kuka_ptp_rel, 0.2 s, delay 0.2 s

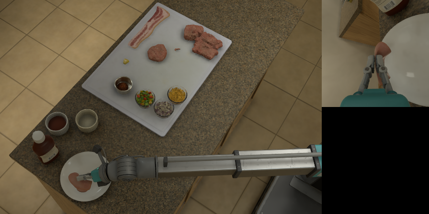R joints 53 252 252 -3 -29 -121, 745 -923 95, 51 -71 -48, -70 -1 -72, 3. Torso joints 605. Camera 971 -494 1443, -42 -23 -88, -56 83 5

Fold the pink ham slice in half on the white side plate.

PTP_REL {A1 0.00, A2 -0.1, A3 -0.1, A4 -0.03, A5 0.21, A6 0.04}
GRIP(5.8)
SET_torso({t1 -5.6})
